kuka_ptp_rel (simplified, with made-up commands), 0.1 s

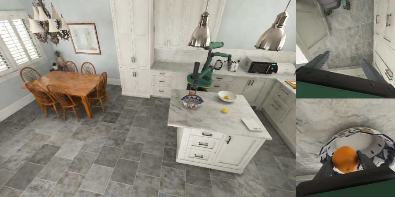R joints 97 31 -37 91 41 40 -59, -242 -700 166, -18 -45 -87, 98 -9 -16, 71. L joints 17 6 18 92 5 68 -25, 504 166 293, 25 -12 -96, 43 90 0, 102. Torso joints 663. Base. Camera -561 -2626 1355, -17 80 -57, 98 20 -1

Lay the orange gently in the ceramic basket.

R: PTP_REL {A1 1.14, A2 3.06, A3 1.33, A4 -1.80, A5 1.19, A6 -1.22, A7 -0.35}
R: GRIP(65.9)
L: PTP_REL {A1 0.09, A2 0.03, A3 -0.05, A4 0.00, A5 0.08, A6 0.00, A7 -0.16}
